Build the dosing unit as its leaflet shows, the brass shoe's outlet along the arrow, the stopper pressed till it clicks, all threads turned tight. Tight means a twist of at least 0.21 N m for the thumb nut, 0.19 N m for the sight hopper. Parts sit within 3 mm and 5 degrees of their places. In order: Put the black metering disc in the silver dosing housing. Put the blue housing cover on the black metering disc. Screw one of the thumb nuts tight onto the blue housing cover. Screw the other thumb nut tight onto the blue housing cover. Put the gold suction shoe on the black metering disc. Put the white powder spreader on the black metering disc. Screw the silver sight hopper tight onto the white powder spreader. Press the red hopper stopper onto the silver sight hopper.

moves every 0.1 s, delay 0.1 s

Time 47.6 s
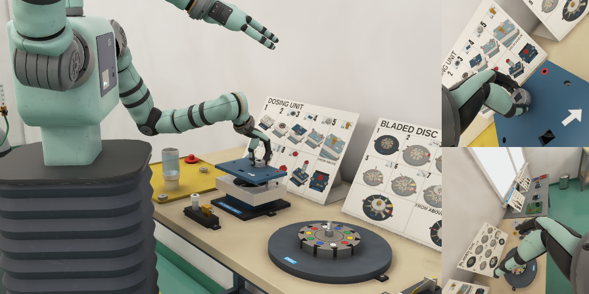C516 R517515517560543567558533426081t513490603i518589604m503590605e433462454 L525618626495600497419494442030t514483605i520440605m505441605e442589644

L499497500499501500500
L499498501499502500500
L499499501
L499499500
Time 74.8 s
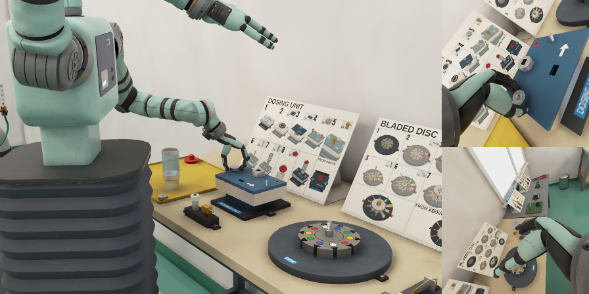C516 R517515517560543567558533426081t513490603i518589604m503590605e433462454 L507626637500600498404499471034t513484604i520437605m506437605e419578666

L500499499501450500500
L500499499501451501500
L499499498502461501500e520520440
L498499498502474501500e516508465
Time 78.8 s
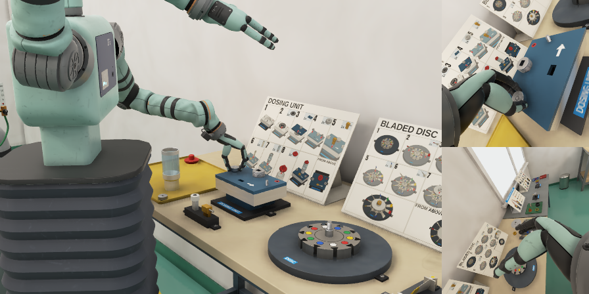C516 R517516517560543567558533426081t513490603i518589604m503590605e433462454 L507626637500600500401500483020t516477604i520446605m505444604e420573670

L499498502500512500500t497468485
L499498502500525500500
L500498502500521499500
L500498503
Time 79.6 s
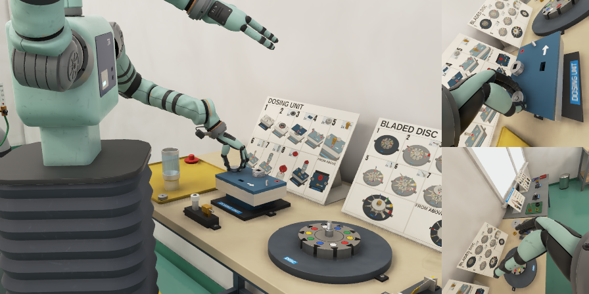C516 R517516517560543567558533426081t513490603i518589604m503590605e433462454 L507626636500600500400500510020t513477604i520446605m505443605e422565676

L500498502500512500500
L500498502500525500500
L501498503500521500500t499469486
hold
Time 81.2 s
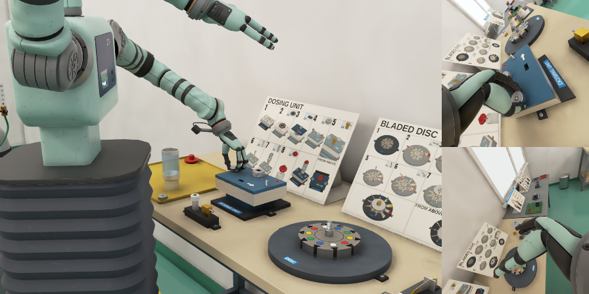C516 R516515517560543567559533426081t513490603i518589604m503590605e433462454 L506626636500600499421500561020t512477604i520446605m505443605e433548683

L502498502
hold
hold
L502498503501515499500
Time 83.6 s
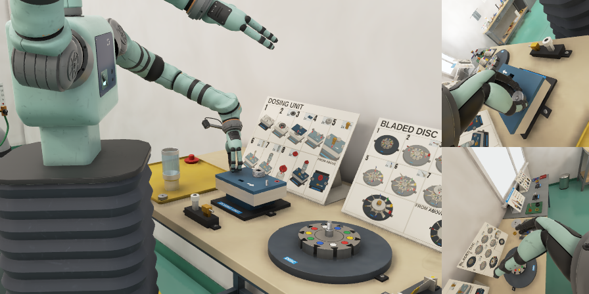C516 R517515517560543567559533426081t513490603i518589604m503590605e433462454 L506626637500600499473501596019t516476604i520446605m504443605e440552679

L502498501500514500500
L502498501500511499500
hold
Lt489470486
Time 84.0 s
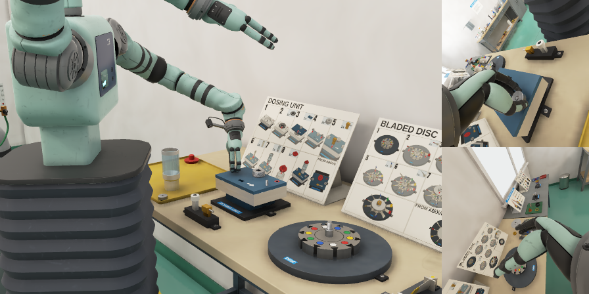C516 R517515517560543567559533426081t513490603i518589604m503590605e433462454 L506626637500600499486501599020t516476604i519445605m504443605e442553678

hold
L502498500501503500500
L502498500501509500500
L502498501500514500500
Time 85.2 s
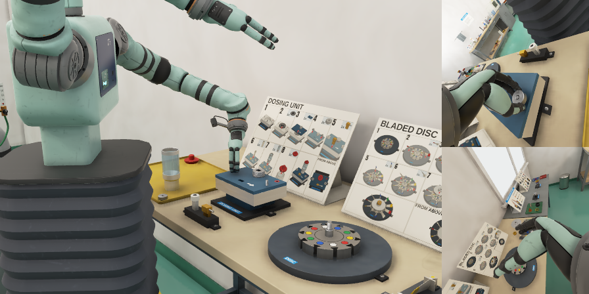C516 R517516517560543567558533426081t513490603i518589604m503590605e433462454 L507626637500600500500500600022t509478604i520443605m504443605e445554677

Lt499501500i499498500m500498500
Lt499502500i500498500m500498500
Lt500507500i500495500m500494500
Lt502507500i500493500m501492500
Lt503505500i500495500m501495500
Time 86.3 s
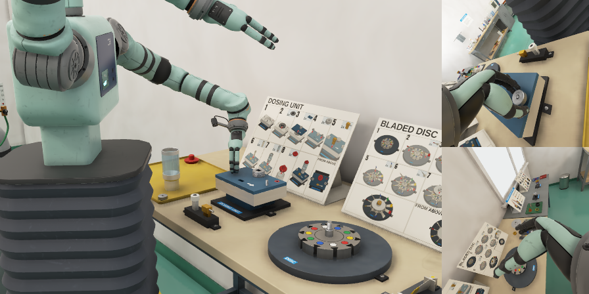C516 R517516517560543567558533426081t513490603i518589604m503590605e433462454 L507626637500600500501500600037t512486604i520436606m505436605e445554677

L499488499
L498481500500499500500
L492483500500492500500
L485488499500485500500
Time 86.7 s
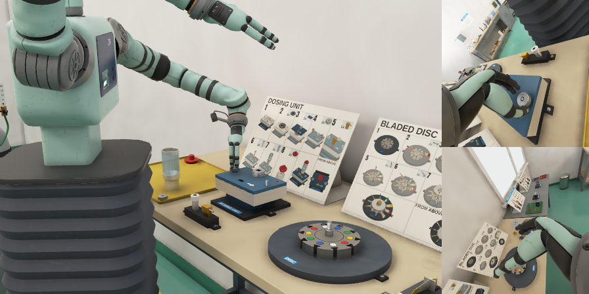C516 R517516517560543567558533426081t513490603i518589604m503590605e433462454 L506621638500600500498500600037t513486604i520436606m505436605e445551678

L479495499500478500500
L475500500499472500500m500499500
L473502501499469500500e471477512
L473502503500468500500t500501500i500499500
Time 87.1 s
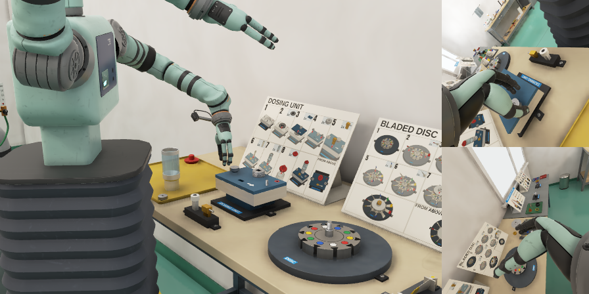C516 R517515517560543567559533426081t513490603i518589604m503590605e433462454 L497620638500600500462500593037t513486604i520436606m505436605e433544684

L474502505500469500500
L475501506500469500500e477481505
L475500504499470500500e464500502
L476501502499470500500e451521497
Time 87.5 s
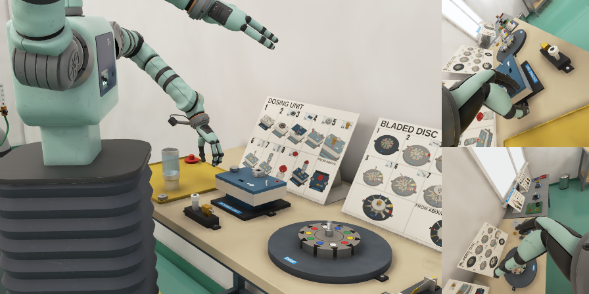C516 R517516517560543567559533426081t513490603i518589604m503590605e434461454 L486621640499600500424500565039t513486604i520435606m505435605e423533687

L476503502500468500500
L476504502501468499500
L476504500501468499500
L476505497501468500500
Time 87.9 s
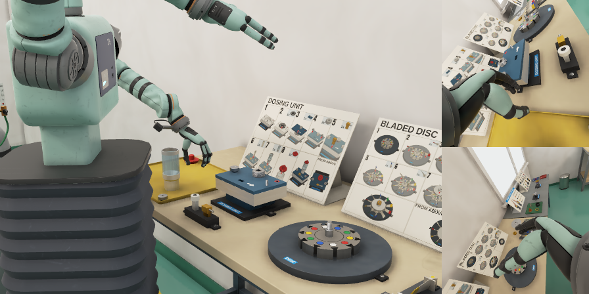C516 R517515518560543567559533426081t513490603i518589604m503590605e433461454 L475623640500600498403500524039t513486604i520435606m505435605e399546683

L476506495502468500500
L476507494502467501500
L476507493501468501500
L476508491501469501500m500499500
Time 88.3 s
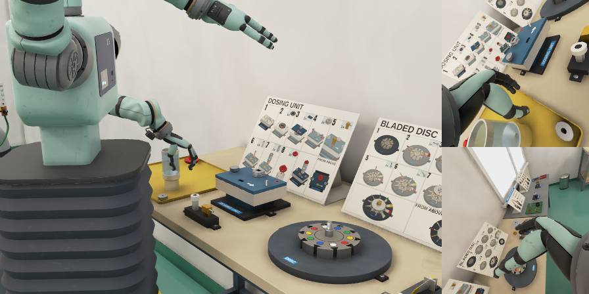C516 R516515517560543567559533426081t513490603i518589604m503590605e433461454 L463626638501600499405500470039t513486604i520435606m505435605e372568657

L473514489501471501500
L472519487501476501500e475512443
L477519488500486501500
L485516491
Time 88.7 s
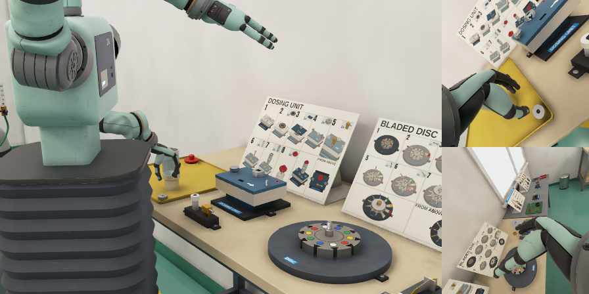C516 R516515517560543567559533426081t513490603i518589604m503590605e433461454 L453632634501600499420500440039t513486604i520435606m505434605e363574637

L493510496
L499503499500500500500
hold
hold
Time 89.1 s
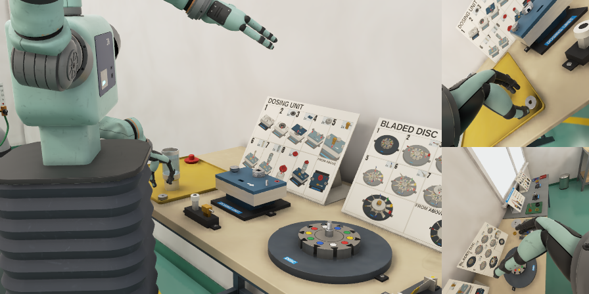C516 R516515517560543567559533426081t513490603i518589604m503590605e434461454 L450636632501600499421500439039t513486604i520435606m505434605e360573632

hold
hold
L501499500
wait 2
L501505500
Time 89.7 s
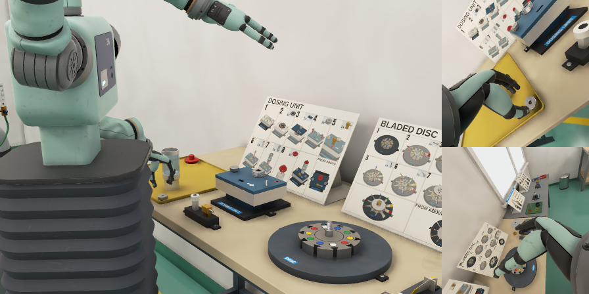C516 R516515517560543567559533426081t513490603i518589604m503590605e434461454 L450636632500600499421500439039t513486604i520435606m505434605e361574632

L501512500501499501500
L501516500
L501517500t500498500i500503500m500503500
L500515500t500495500i500505500m500505500
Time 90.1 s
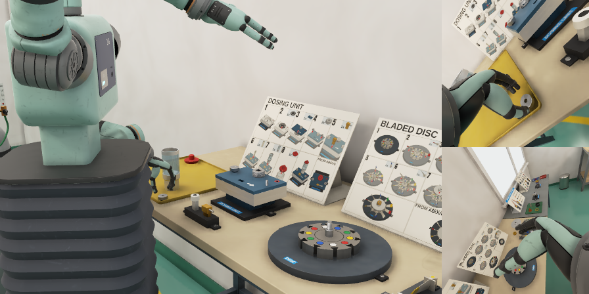C516 R516515517560543567559533426081t513490603i518589604m503590605e433461454 L450642632500600500421500438039t513486604i520435606m505434605e362575631

L500511500i500506500m500505500
L500506500t500496500i500506500m500505500
Lt500497500i500506500m500505500
Lt500497500i500506500m500505500
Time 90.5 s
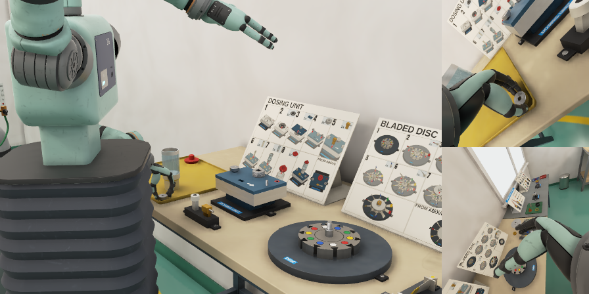C516 R516515517560543567559533426081t513490603i518589604m503590605e433461454 L450646632500600500421500438029t513482604i520442606m505440605e363577631

Lt500497500i500501499m500505500
Lt500501500i500502499m500501500
Lt501493499i500505499m500503499
Lt501486497i499508498m500506497
Lt502480495i499510498m500508497
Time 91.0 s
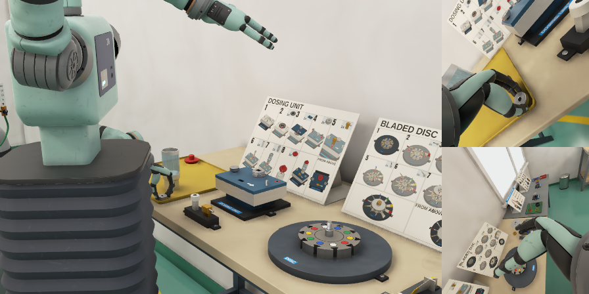C516 R516515517560543567559533426081t513490603i518589604m503590605e434461454 L450646632499600500421499438025t513482604i520445605m505444605e363577631

L501499501
L501492501t502481495i498509497m499508497e499499503
L504483498501499500500i498510497m499509497e498499500
L514479489500495500500
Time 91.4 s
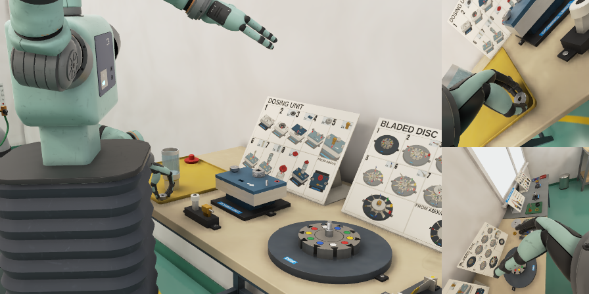C516 R516515517560543567559533426081t513490603i518589604m503590605e433461454 L450645632499600500421500438022t513480604i521446606m505444605e363577631

L525478480500491500500
L534480474500488500500t501490497i499507498m500506498e531532467
L539483471500486500500t500495499e543534476
L539485473500487500500t498508504i501498502m501499503e547530479
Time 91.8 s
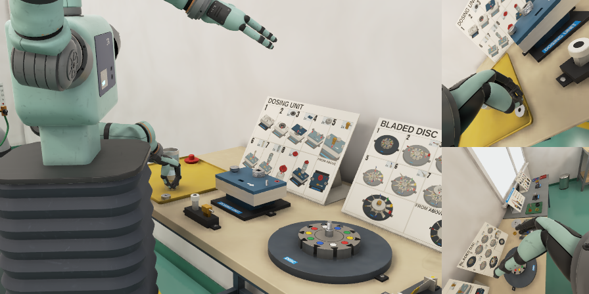C516 R516515517561543567559533426081t513490603i518589604m503590605e433461454 L460636625500600500430500429000t514464600i519455603m505453602e370585621

L524490485500493500500t499507504i501499502m501499503e530517487
L508496496500498500500t499504504i501500502m501500503e510505496
L500499501t500499502i500503501m500503501e502500500
Lt500496500i500504500m500504500e500499501
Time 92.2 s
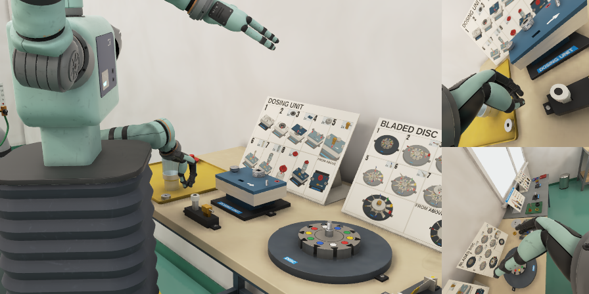C516 R517516517560543567558533426081t513490603i518589604m503590605e433462454 L471632617500600500439500421003t513470604i520454605m506453605e383593615

Lt500494500m500504500
Lt501492497i499504498m499503498
Lt501485494i498507497m499506497
L499499502
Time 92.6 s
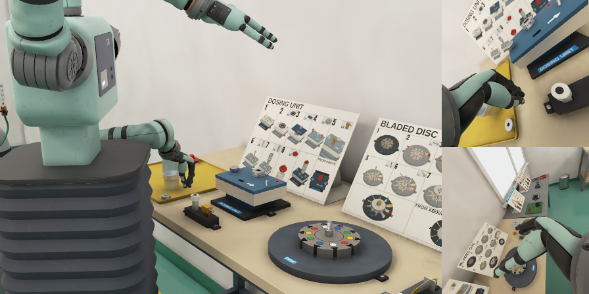C516 R516515517560543567559533426081t513490603i518589604m503590605e433461454 L470632618500600500439500421000t513465605i520458605m506457605e383593615

L494499506500502500500t501493497i499502499m500502499e495496517
L489500509500503500500t500503500i500496500m500496500e491493527
L487500511500503500500t500509501i501492500m500491501e489491524
L487500511500503500500t500507501i501494500m500494501
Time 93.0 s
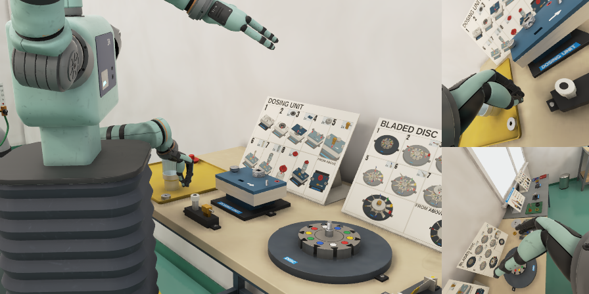C516 R517516517560543567559533426081t513490603i518589604m503590605e433462454 L468632619500600500437500422000t513464603i519457605m505457604e381592621

L488499511500503500500t500509501i500492501m500492501
L488499510500503500500t500505500i500496500m500496500
L488500510500502500500t500507500i500494500m500494500
L488500510500502500500t500503500i500497500m500497500
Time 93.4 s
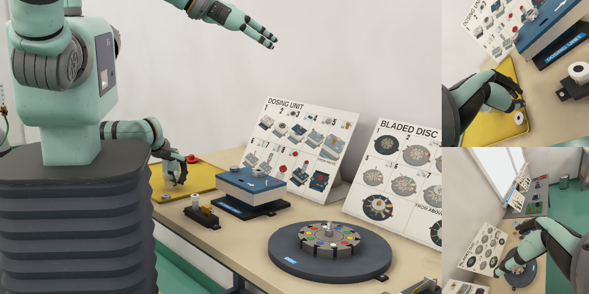C516 R516515517560543567559533426081t513490603i518589604m503590605e433462454 L462633624500600500433500426012t512473604i520448605m505448605e375587629

L488500511500503500500t500506500i500494500m500494500
L488500511500503500500t500504500i500496500m500497500
L488500511500503500500t500506500i500494500m500494500
L489502509500503500500t500503500i500497500m500497500e492486517
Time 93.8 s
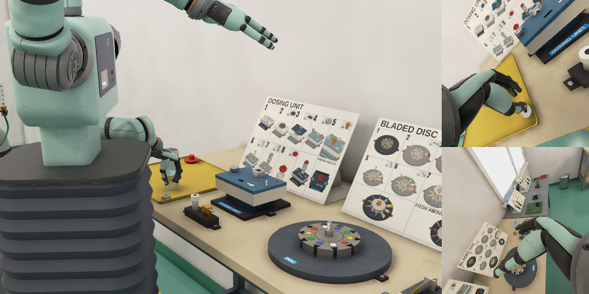C516 R516515517560543567559533426081t513490603i518589604m503590605e433462454 L457633629500600500430500428023t512478604i520443605m505443605e370581635

L491507507500502500500t500504500i500496500m500496500e496489515
L494509505e498493509
Le499497503
L500500501
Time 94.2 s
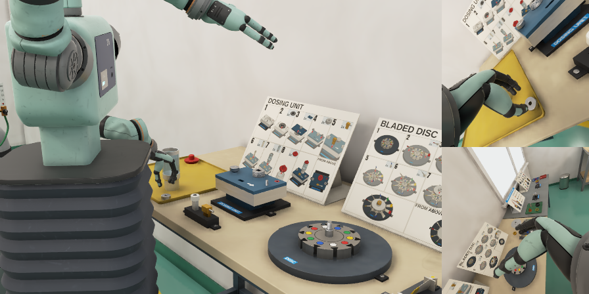C516 R516515517560543567559533426081t513490603i518589604m503590605e433462454 L453636632500600500428500430032t512482604i520438605m505438605e367576641

hold
hold
L500505499500501500500
L501512499
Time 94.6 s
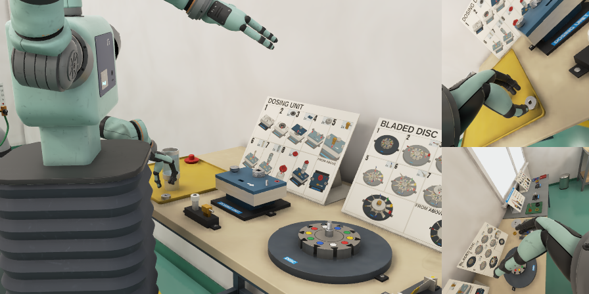C516 R516515517560543567559533426081t513490603i518589604m503590605e433462454 L453637632500600500428500430033t512483604i520438605m505438605e367576641

L501516500
L500518500t501497500i500503500m500503500
L500515500t501495500i500505500m500505500
L500511500m500505500
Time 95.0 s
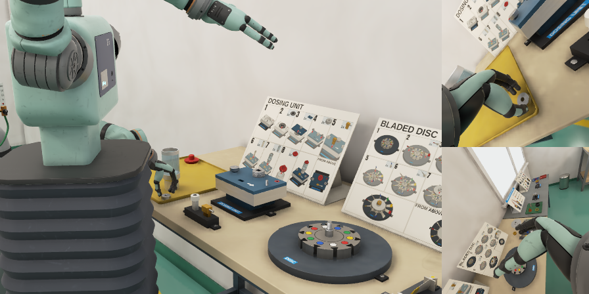C516 R516515517560543567559533426081t513490603i518589604m503590605e433462454 L453644632500600500428500431030t512482604i520439605m505439605e369577641

L500506500t500496500i500505500m500505500
Lt500501500i500503500m500503500
Lt500494499i499503499m500503499
Lt501486496i499506498m500506497
Lt502480494i499508497m500508496
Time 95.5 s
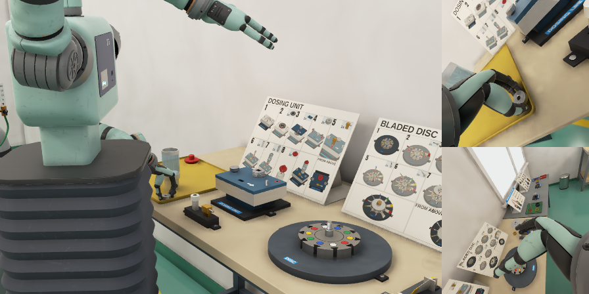C516 R516515517560543567559533426081t513490603i518589604m503590605e433461454 L453647632500600500428500431024t513480604i520443605m505443605e369578641

Li499508498
Li499509498m500508497
hold
L501497500
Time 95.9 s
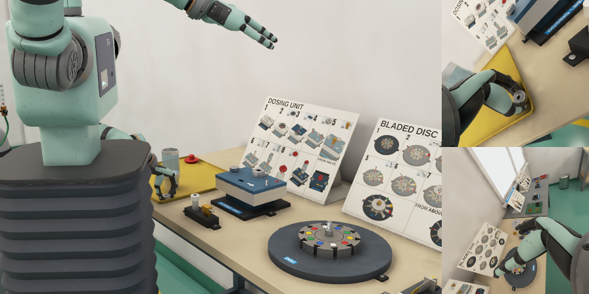C516 R516515517560543567559533426081t513490603i518589604m503590605e433462454 L452647632500600500428500431022t513478604i521443605m505444605e369578641

L501491500
L503483499500499501500
L514475497500496501500e506508493
L526470494500493500500e516520482
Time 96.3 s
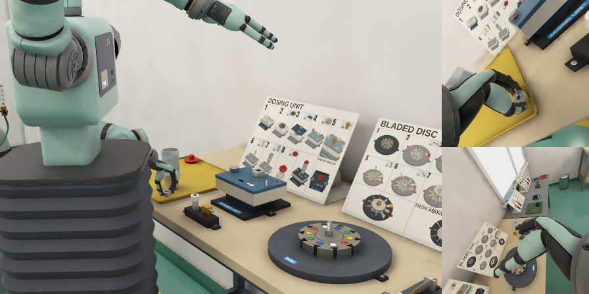C516 R516515517560543567559533426081t513490603i518589604m503590605e433461454 L454642632499600500429500430022t513478604i521443605m505444605e369578640

L536471492500490500500e526531469
L541473490500488500500e538536459
L543474488500488500500e548534462
L544475488501488500500e556528473
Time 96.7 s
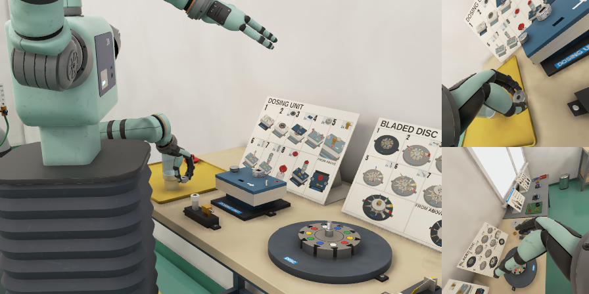C516 R516515517560543567558533426081t513490603i518589604m503590605e433461454 L472629628500600499442499418022t513478604i521443605m505444605e386593624

L544477487501487500500e562522479
L545478486500487500500e563515475
L544483483500487500500e560509466
L544489479500487500500e557503467
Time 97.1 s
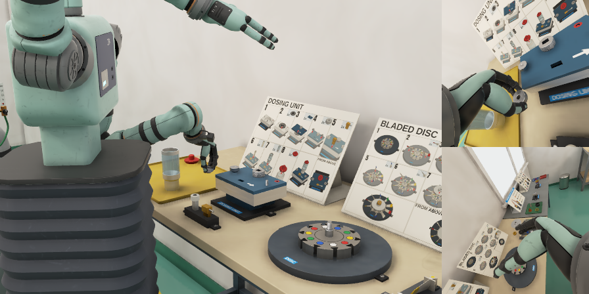C516 R517515517560543567558533426081t513490603i518589604m503590605e433461454 L489621623500600499457499410022t513478604i521443605m505444605e406600617

L544493477501488500500e555498477
L544495477501488500500e555493485
L545495479500488499500e554488489
L545495481500488499500e553484491
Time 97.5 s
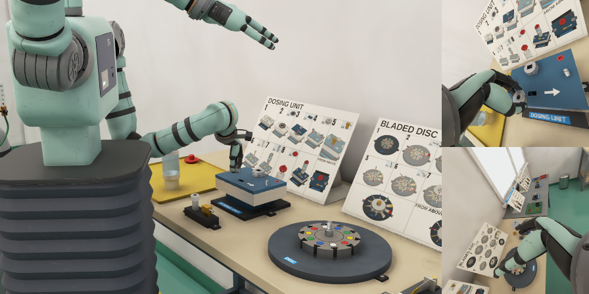C516 R517516517560543567558533426081t513490603i518589604m503590605e433461454 L509619613499600500476500403022t513478604i521443605m505444605e432599605

L543495483500489499500e551481493
L539497485500490499500e546480497
L527504491499493499500e532485504
L513510497499496499500e516492509
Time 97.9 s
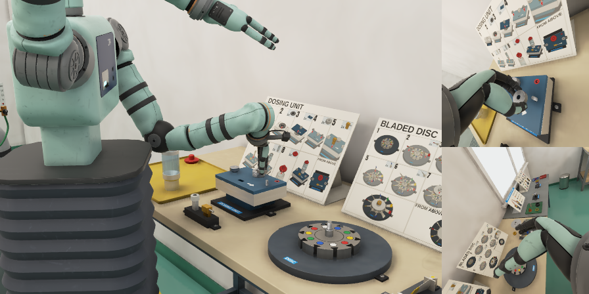C516 R517516517560543567558533426081t513490603i518589604m503590605e433461454 L528618606499600501492501400022t513478604i521443605m505444605e454591602

L503508500e506498508
Le501500504
hold
hold
